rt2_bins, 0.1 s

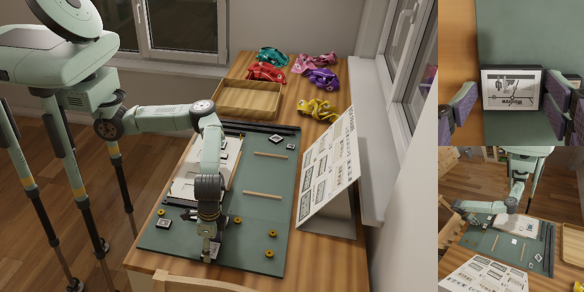R 694 -326 36, 0 0 -100, -1 100 0, 71. Base. Camera 909 -988 922, -22 78 -59, 97 26 -2

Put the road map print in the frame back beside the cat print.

0 128 128 128 128 128 128 105 128 128 128
